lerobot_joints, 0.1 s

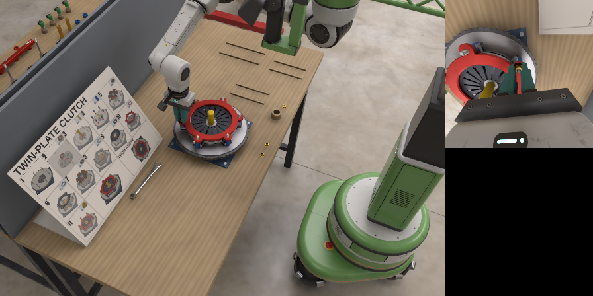R joints 12 95 -116 94 -87 64 -11, 728 250 109, 0 0 -100, 100 1 0, 14. Torso joints 500. Base. Camera 165 1132 1250, 26 -56 -79, -91 -42 0
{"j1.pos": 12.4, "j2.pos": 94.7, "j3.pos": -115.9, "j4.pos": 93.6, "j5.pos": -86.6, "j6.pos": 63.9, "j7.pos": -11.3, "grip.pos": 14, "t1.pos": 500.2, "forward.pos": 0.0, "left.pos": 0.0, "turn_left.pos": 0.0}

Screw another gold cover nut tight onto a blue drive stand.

{"j1.pos": 12.2, "j2.pos": 95.2, "j3.pos": -116.4, "j4.pos": 93.8, "j5.pos": -86.2, "j6.pos": 63.3, "j7.pos": 17.9, "grip.pos": 0, "t1.pos": 500.0, "forward.pos": 0.0, "left.pos": -0.1, "turn_left.pos": 0.0}
